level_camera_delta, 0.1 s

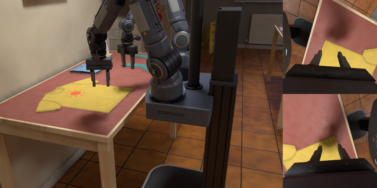R -83 429 1443, 1 100 0, 79 0 -62, 52. L -194 420 1140, 0 100 0, -100 0 2, 53. Base. Camera 1364, -1 38 92, 100 2 0

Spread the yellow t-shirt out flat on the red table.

R495524490499485500500 L503530510500515500497 B500500500
